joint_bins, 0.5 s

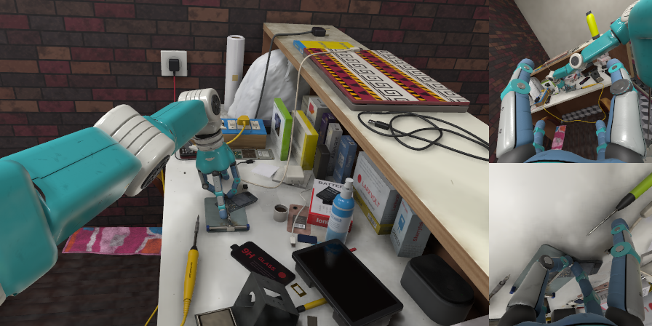R joints 69 26 55 18 133 83 -105, 587 -536 17, -8 -27 -96, -13 -95 28, 1, tips 0 -6 121, 79 0 121, 0 9 123, -80 0 121. L joints 37 45 -15 136 -82 46 -86, 338 61 346, 8 -99 -7, -95 -10 31, 126, tips 0 73 123, 73 0 123, 0 -73 123, -73 0 123. Torso joints 382. Camera -131 -443 528, 85 -16 -51, -14 -99 7

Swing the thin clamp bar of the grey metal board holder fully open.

114 104 114 165 113 132 127 0 128 127 128 128 128 128 128 128 127 128 128 128 128 128 128 128 128 128 128 255 128 128 128 128 128 128 128 128 128 128 128 128 128
